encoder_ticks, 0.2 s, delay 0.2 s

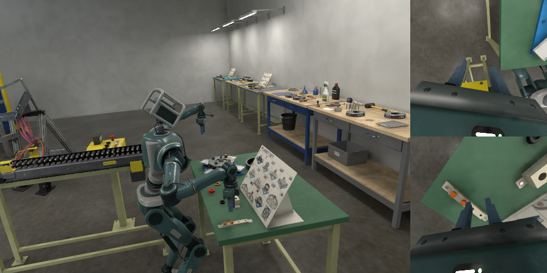R joints 115 113 -105 117 -94 101 -135, 256 -515 70, 1 1 -100, 64 77 1, 29. L joints 106 72 -84 94 -83 111 -6, 424 425 201, 0 0 -100, -49 -87 0, 50. Torso joints 351. Base. Camera -204 -1638 819, 28 91 -29, 94 -32 -8
3359,3331,853,3379,974,3201,510,29,3255,2866,1092,3115,1100,3309,1979,50,351,0,0,2048

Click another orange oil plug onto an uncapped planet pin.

3344,3375,833,3328,935,3163,422,29,3254,2866,1091,3116,1100,3308,1979,50,352,0,0,2048
